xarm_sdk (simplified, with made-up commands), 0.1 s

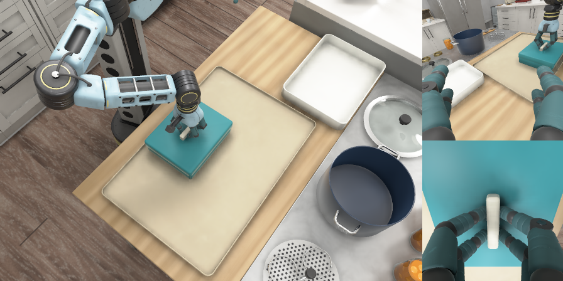R 331 -364 84, 0 1 -100, -96 30 0, 9, tips 19 -12 130, 19 13 131, -19 13 131, -19 -12 130. L 395 99 250, 46 -85 -27, -89 -44 -15, 112, tips 19 66 131, 19 -66 131, -19 -66 131, -19 66 131. Base. Camera 556 -869 1065, -13 44 -89, 95 32 2
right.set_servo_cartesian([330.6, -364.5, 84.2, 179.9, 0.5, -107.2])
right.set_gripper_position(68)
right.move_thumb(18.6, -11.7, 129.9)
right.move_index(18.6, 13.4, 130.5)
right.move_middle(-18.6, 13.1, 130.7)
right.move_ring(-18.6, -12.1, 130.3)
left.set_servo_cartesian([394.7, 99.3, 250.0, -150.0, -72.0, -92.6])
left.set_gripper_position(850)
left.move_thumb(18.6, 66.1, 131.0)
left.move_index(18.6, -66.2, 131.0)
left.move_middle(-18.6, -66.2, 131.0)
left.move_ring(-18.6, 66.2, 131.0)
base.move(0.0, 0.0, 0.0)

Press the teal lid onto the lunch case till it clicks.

right.set_servo_cartesian([329.9, -364.3, 72.6, 179.8, 0.5, -107.2])
right.set_gripper_position(0)
right.move_thumb(18.6, 13.1, 116.1)
right.move_index(18.6, -22.8, 105.9)
right.move_middle(-18.6, -22.9, 106.8)
right.move_ring(-18.6, 22.7, 106.6)
left.set_servo_cartesian([394.3, 99.6, 250.1, -150.2, -72.0, -92.4])
base.move(0.0, 0.1, 0.0)
